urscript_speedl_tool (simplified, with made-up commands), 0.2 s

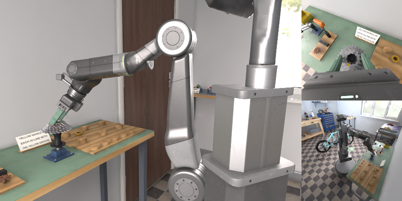R -369 235 832, -62 78 1, 2 0 100, 59. Base. Camera 381, 0 19 98, 100 0 0

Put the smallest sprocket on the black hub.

speedl(in_tool([0.009, 0.001, 0.011, 0.00, -0.08, 0.00]), a=5)
rq_move(140)
set_base([0.000, 0.000, 0.00])
